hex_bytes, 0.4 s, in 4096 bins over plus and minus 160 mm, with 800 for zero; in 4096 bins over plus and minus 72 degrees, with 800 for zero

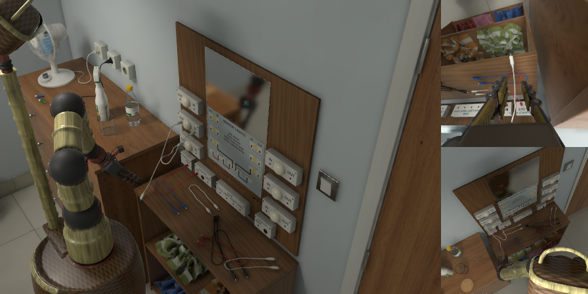R -392 1395 1609, 56 79 25, -47 5 88, 30. Base. Camera 1513, 0 60 80, 100 0 0

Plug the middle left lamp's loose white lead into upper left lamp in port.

95E7A9A027BA7E76FCC4F800800800
